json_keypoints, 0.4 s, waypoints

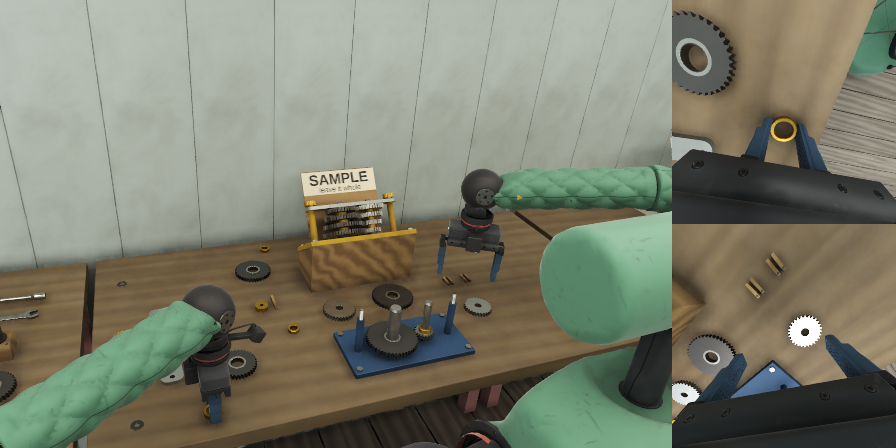R 660 -192 92, -1 0 -100, -50 -87 0, 110. L 485 413 14, 0 0 -100, -100 0 0, 33. Base. Camera -244 484 768, 83 -32 -47, -33 -94 6
{"right": {"points": [661.1, -192.3, 212.5, 692.6, -136.2, 92.2, 628.0, -248.7, 92.7]}, "left": {"points": [485.6, 413.4, 133.7, 458.9, 413.1, 13.7, 511.9, 413.1, 13.6]}, "base": [0.0, 0.0, 0.000]}

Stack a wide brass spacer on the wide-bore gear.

{"right": {"points": [660.9, -192.3, 212.6, 692.4, -136.1, 92.4, 627.8, -248.6, 92.9]}, "left": {"points": [487.6, 402.9, 157.6, 477.4, 402.6, 37.6, 497.6, 402.6, 37.6]}, "base": [0.2, 0.1, 0.000]}
